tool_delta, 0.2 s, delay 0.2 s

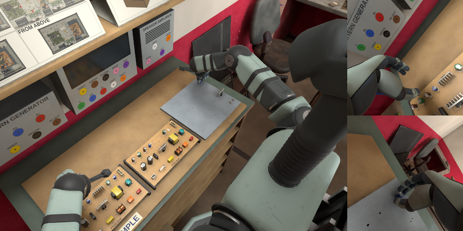R 163 865 938, 0 100 1, 45 0 90, 15, tips 13 25 104, 20 51 105, 5 54 105, -8 34 56. L -288 750 305, 0 100 0, 75 0 -66, 44, tips 12 -11 104, 20 -67 105, 5 -67 106, -9 -34 55. Base. Camera 904, 2 78 63, 100 -3 0

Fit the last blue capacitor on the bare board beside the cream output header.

R500500501500500500490t499505500i499497500m500495500r500500500 L500500500500500500501t500500500i500500500m500500500r500500500 B500500500
